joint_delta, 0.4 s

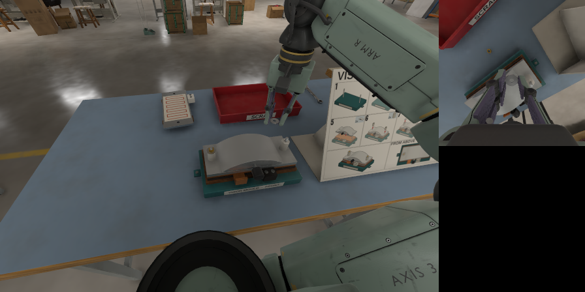R joints 92 112 -65 105 -61 107 -120, 570 -231 997, 0 0 -100, -61 -79 0, 24. Torso joints 557. Base. Head -10 48. Camera 233 -14 1285, 66 -12 -74, -17 -98 0

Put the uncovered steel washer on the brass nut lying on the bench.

R388476396480435422542490 B500500500
